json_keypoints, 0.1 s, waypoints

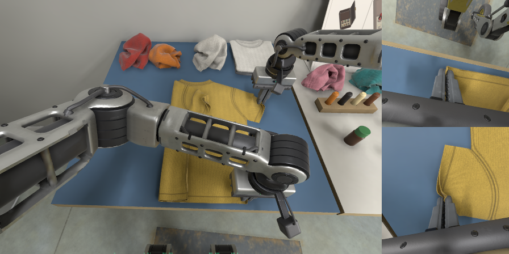R 552 -239 74, 3 4 -100, 2 100 4, 3. L 235 -135 74, 0 3 -100, 2 100 3, 4. Base. Head 0 55. Camera 111 0 542, 57 0 -82, 0 -100 0
{"right": {"points": [548.3, -243.8, 194.0, 551.4, -250.8, 73.7, 551.9, -228.0, 74.6]}, "left": {"points": [234.5, -139.5, 194.2, 235.0, -123.4, 74.7, 234.5, -147.2, 73.9]}, "base": [0.0, 0.0, 0.000], "head": [0.000, 0.960]}

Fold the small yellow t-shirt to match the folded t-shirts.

{"right": {"points": [537.0, -216.7, 256.7, 550.4, -229.0, 137.5, 550.8, -206.6, 137.4]}, "left": {"points": [235.5, -120.3, 214.3, 235.9, -116.7, 93.8, 235.6, -138.9, 95.2]}, "head": [0.000, 0.967]}
